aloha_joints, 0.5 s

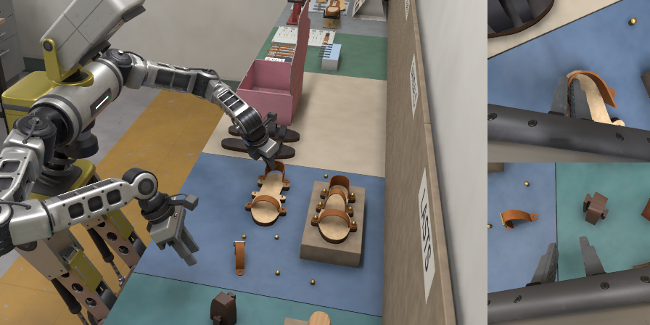R joints 74 78 -76 126 -113 68 42, 439 -288 135, 49 9 -87, 17 -98 0, 33. L joints 65 39 -73 94 -136 99 102, 522 256 54, 28 38 -88, 79 -61 -1, 6. Torso joints 358. Base. Camera 743 -1198 965, -18 83 -53, 97 22 2
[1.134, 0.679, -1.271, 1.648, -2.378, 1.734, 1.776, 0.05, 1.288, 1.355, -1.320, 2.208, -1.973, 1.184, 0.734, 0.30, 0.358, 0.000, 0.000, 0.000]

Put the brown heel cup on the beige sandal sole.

[1.115, 0.675, -1.280, 1.634, -2.393, 1.709, 1.780, 0.00, 1.288, 1.355, -1.320, 2.208, -1.973, 1.184, 0.734, 0.30, 0.358, 0.000, 0.000, 0.000]
